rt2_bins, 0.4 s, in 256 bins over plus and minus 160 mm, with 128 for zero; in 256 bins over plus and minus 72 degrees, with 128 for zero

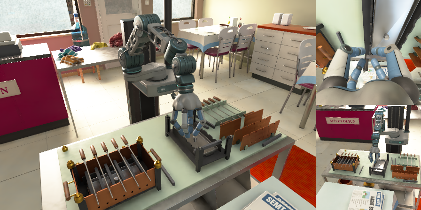R 623 -151 128, 29 -8 -95, 70 69 16, 29, tips 0 -24 157, 24 0 157, 0 24 157, -24 0 157. Base. Camera 1155 -561 623, -78 40 -49, 48 88 -3

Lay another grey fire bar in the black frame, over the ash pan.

0 111 115 128 148 118 74 209 128 128 128 128 128 128 128 128 128 128 128 128 128 128 128
